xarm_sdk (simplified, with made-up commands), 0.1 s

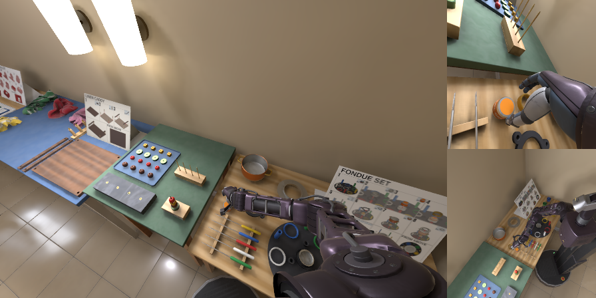R 459 -150 78, 0 0 -100, 100 9 0, 60, tips 13 5 105, 20 77 106, 5 77 105, -8 34 55, -18 33 50. Base. Head -17 47. Camera 127 -26 824, 65 -20 -73, -29 -96 0
arm.set_servo_cartesian([459.3, -150.4, 78.1, -180.0, 0.1, 95.3])
arm.set_gripper_position(628)
arm.move_thumb(12.9, 4.7, 105.3)
arm.move_index(19.6, 77.0, 105.9)
arm.move_middle(5.4, 76.6, 105.5)
arm.move_ring(-8.4, 33.5, 55.1)
arm.move_little(-18.0, 33.1, 49.7)
base.move(0.0, 0.0, 0.0)
head.move(-17.2, 47.1)

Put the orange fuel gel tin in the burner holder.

arm.set_servo_cartesian([458.8, -150.5, 73.7, -180.0, 0.1, 95.3])
arm.set_gripper_position(680)
arm.move_thumb(12.9, -0.1, 104.5)
arm.move_index(19.5, 78.8, 105.2)
arm.move_middle(5.2, 79.1, 105.5)
arm.move_ring(-8.4, 33.6, 55.8)
arm.move_little(-17.3, 33.3, 50.3)
base.move(-0.2, -0.2, 0.0)
